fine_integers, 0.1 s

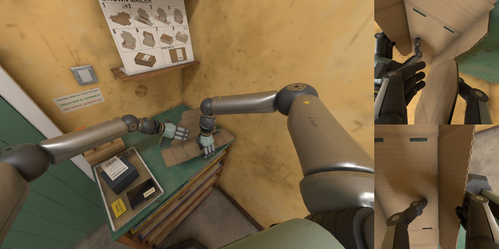R 547 -245 861, -2 -1 -100, -97 -23 2, 38, tips 0 -28 145, 23 28 147, 0 28 146, -23 28 146. L 639 -143 955, 20 -79 -58, 87 42 -26, 44, tips 0 30 145, 23 -31 147, 0 -31 146, -23 -31 147. Base. Head -16 41. Camera 134 -23 1468, 73 -21 -66, -28 -96 0
54685,-24524,86131,24504,-19352,-208,3781,0,-2780,14501,2303,2842,14668,0,2771,14628,-2303,2828,14637,63933,-14295,95519,11197,20682,-8860,4357,0,3003,14484,2303,-3076,14675,0,-3124,14630,-2303,-3057,14670,0,0,0,-2787,7144

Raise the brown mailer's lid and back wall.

54383,-24773,84911,24295,-19194,-481,4733,0,-3780,14701,2303,2823,14671,0,2759,14635,-2303,2808,14639,61793,-14503,95338,12657,19443,-8136,4053,0,2716,14390,2303,-3063,14666,0,-3134,14624,-2303,-3067,14664,-7,8,1,-2790,7149
